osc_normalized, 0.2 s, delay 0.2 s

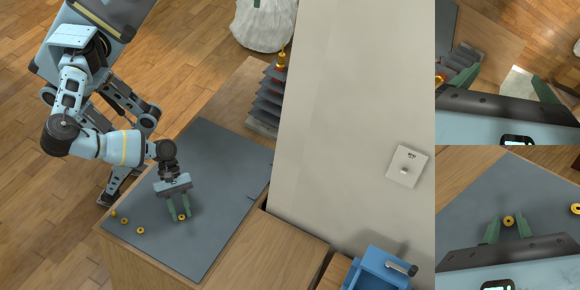R 517 -563 783, 47 -57 -68, -77 -64 0, 34. L 566 162 1130, 0 0 -100, 0 100 0, 110. Base. Camera 854 -1401 2143, -17 64 -75, 96 29 2

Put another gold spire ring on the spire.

[0.000, 0.000, 0.000, 0.000, 0.000, 0.000, 0.79, 0.000, 0.000, 0.000, 0.000, 0.000, 0.000, -1.00, 0.000, 0.000, 0.000]
